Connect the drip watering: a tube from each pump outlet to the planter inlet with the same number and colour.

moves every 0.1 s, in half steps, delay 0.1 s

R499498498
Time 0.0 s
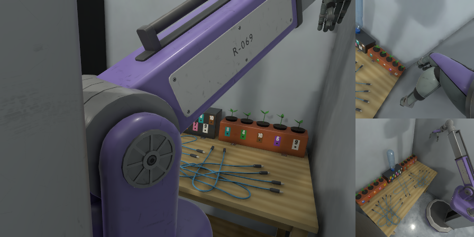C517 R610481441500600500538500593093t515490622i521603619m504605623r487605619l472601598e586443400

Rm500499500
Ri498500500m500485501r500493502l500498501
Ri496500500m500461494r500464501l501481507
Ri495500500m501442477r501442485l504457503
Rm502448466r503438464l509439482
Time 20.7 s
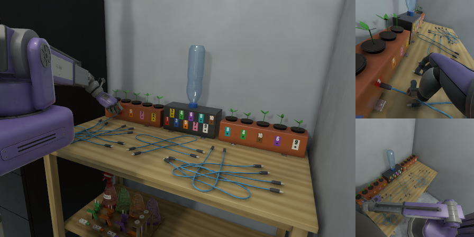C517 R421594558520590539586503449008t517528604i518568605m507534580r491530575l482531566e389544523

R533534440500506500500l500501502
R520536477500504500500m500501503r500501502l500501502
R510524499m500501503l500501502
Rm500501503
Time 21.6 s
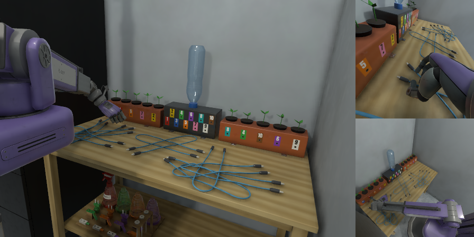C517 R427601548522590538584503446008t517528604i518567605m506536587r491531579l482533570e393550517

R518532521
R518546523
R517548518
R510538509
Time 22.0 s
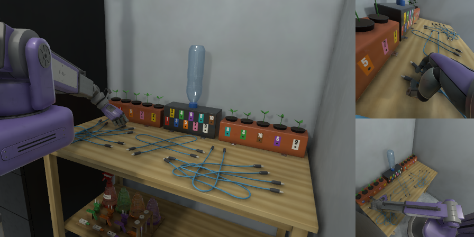C517 R430608552522590538584503446008t517528604i518567605m506536587r491531579l482533570e395557522

R505522503
hold
Ri500501501
hold
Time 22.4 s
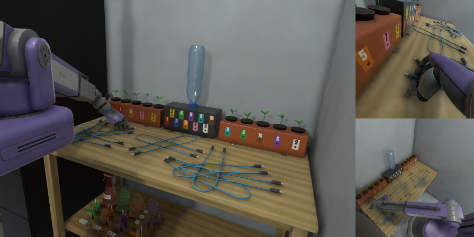C517 R431612553522590538584502446008t517528604i518566604m506536587r491531579l482533570e396559523

Ri499502502
R500504500t500502500i499500502
Rt500505500i500497501
hold
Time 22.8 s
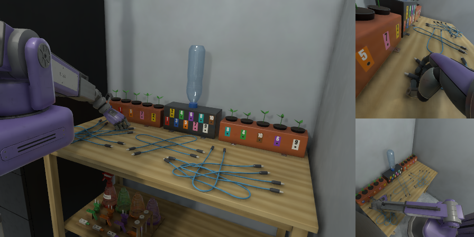C517 R431612553522590538584502446007t517529604i518566604m506536587r491531579l482533570e396559523

Rt500504500i500496501
Ri500496500
Ri500496500
Rt500502500i501496500
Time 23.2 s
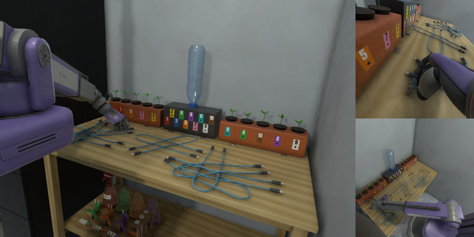C517 R431612553522590538584503446000t518534604i519560604m506536587r491531579l482533570e396559523

Rt500499500i500500501
Rt501510496i502491495m500499498r500499497l501499499
Rt502520489i504482487m500498496r500499496l501499496
R502498499t503526483i505477481m500498496
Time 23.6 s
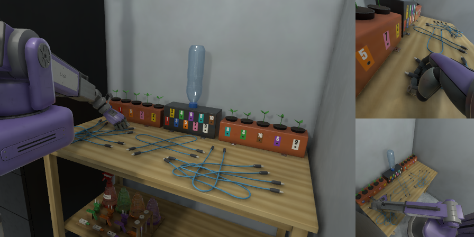C517 R431612553521590538584503446000t519535603i520558603m506536586r491531578l482532569e396559523

R507474496m500498496r500499496l502499496
R516448490t503526481m500498496r500499496l501500496
R537428479500496500500t503525482i505481484m500498496r500499496
R563424468498494501500t502521485i504483487m500499496r500499496l501499496
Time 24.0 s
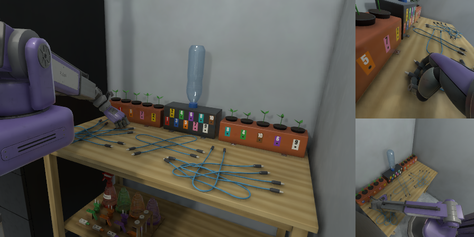C517 R433606553521590538585503447000t518536605i520556602m506533581r492530573l483531564e399552520

R585438459498494501500t502516489i503487491m500499496r500499496l501500496
R598456454498494501500t501512491i502489493m500499496r500499496
R605478450498492501500t501514490i502488492m500499496r500499496l500500497
R607490449498490501500m500499496r500499496l500500497
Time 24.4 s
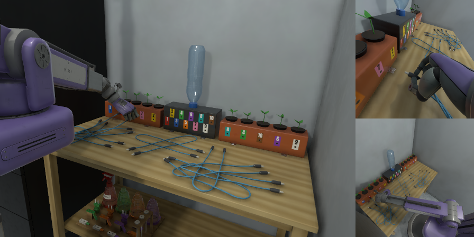C517 R450595545518591538587503451000t518536605i520556603m506532576r492529569l484531559e415543511

R607504449500492500500m501500496r500500496
R607514455500492500500t502516488i502485489
R609528472497492499500t502519486i502483487m500501498r500500497
R601536491497494499500t503521484i503482485m500501498r500500497
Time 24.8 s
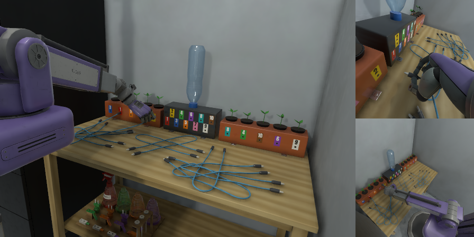C517 R471597536515591538590503456000t518536605i520556603m507532572r492528565l483531556e433545502

R572536512t504523481i505480482
R541526522t504525479i506478480r500501498
R517514518
Rt502522483i505481484m500500499
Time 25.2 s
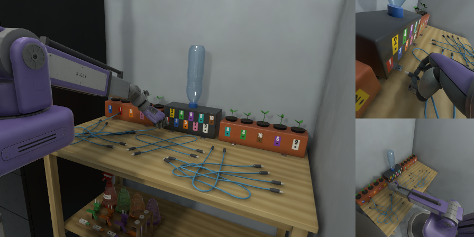C517 R484603538515591538591503458000t519537605i519556603m507533570r492528564l483531556e442550505

Rt502518487i504484488m500499498r500500497l500500499
Rt501513491i503488492
Rt501512492i503489493r500500498
R500498500500498500500m500500501l501500501
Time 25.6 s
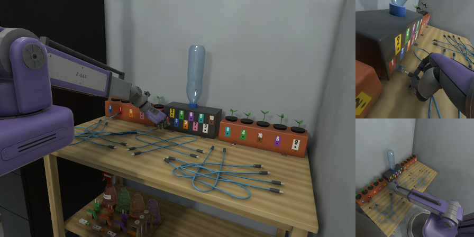C517 R484603538515591538591502458000t519537605i519556603m507532568r492528562l483531555e442550505

R504498513500492500500
R511496528498484501500
R515496533498484501500
R513496527
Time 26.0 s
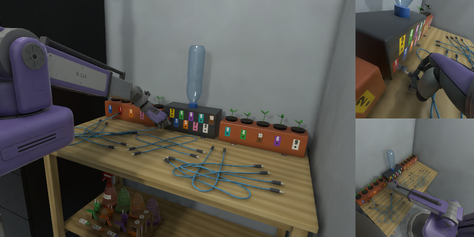C517 R485603542512592538593502464000t519536605i519556603m507532569r493529563l483531555e444550508

R511498520
R509498514i503489492r499500500l500500502
R506498511
R505498509
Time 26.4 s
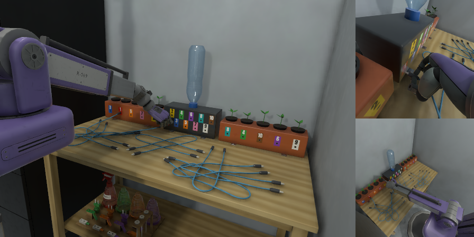C517 R487603546512592538594502466000t519536605i519556603m507532569r492529563l483531555e446550511

R504498505
Rt501515490i503487491
Rt502517488i504484489
Rt502520485i504482486
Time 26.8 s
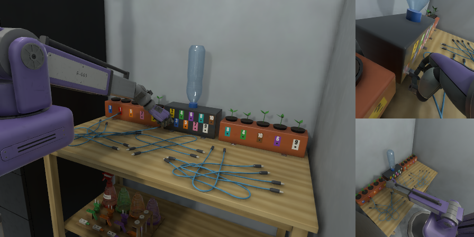C517 R487603547512592538594502466000t517536605i519556603m507532569r492529564l483531556e446550511

Rt503522483i505481483
Rt504524481i506479481
Rt504525480i506478480
hold
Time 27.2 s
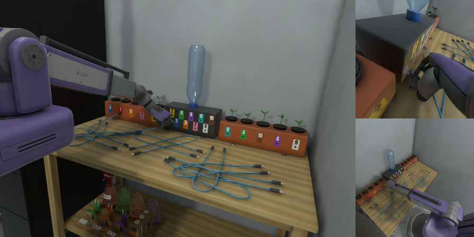C517 R487603547512592538594502466000t517537605i519556603m507532569r492529564l483531556e446550511

R501500504
R502500506
R503500508
R503500509
R503500514
